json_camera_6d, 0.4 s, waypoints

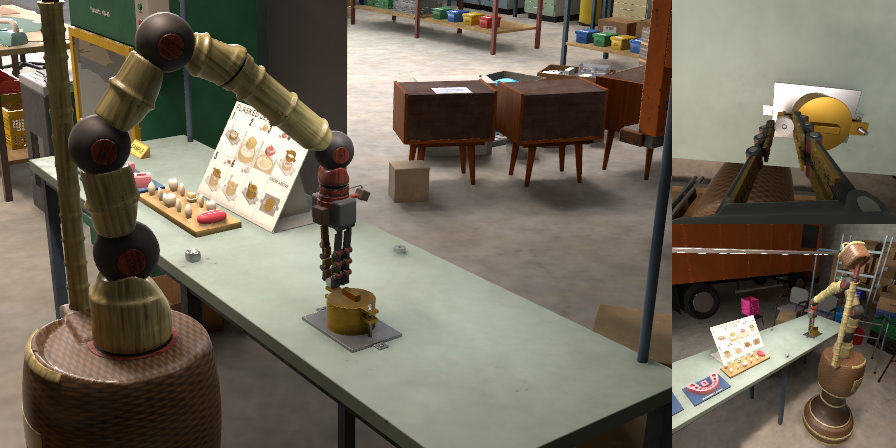R -5 109 2084, -1 94 35, 67 26 -69, 29. Base. Camera 1786, 0 -94 -35
{"arm": {"position": [-0.005, 0.109, 2.084], "rotation": [0.738, -0.230, 0.634, 0.675, 0.260, -0.691], "gripper": 0.029}, "base": [0.000, 0.000, 0.000]}

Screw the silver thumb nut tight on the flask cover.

{"arm": {"position": [-0.006, 0.109, 2.083], "rotation": [0.804, -0.198, 0.560, 0.594, 0.283, -0.753], "gripper": 0.039}, "base": [0.000, 0.000, 0.000]}
